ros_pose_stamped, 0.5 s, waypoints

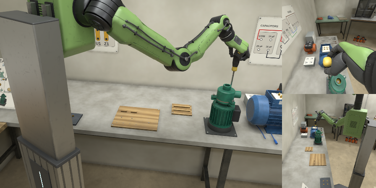R 691 -450 384, 52 17 -84, 16 -98 -10, 29, tips 14 25 125, 24 69 126, 6 69 124, -10 43 56. Base. Camera -530 -760 767, 72 52 -46, 60 -80 2
pose: {position: {x: 0.6909, y: -0.4500, z: 0.3842}, orientation: {x: -0.957, y: -0.064, z: -0.275, w: 0.071}}
gripper: {position: 0.0290}
thumb: {thumb_x: 0.0135, thumb_y: 0.0248, thumb_z: 0.1245}
index: {index_x: 0.0243, index_y: 0.0685, index_z: 0.1257}
middle: {middle_x: 0.0056, middle_y: 0.0691, middle_z: 0.1244}
ring: {ring_x: -0.0104, ring_y: 0.0429, ring_z: 0.0558}
base: {forward: 0.0000, left: 0.0000, turn_left: 0.000}

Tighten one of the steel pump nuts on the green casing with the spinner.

pose: {position: {x: 0.6954, y: -0.4484, z: 0.3849}, orientation: {x: -0.925, y: -0.375, z: -0.002, w: 0.062}}
gripper: {position: 0.0343}
thumb: {thumb_x: 0.0144, thumb_y: 0.0221, thumb_z: 0.1245}
index: {index_x: 0.0242, index_y: 0.0715, index_z: 0.1258}
middle: {middle_x: 0.0056, middle_y: 0.0709, middle_z: 0.1245}
ring: {ring_x: -0.0104, ring_y: 0.0404, ring_z: 0.0609}
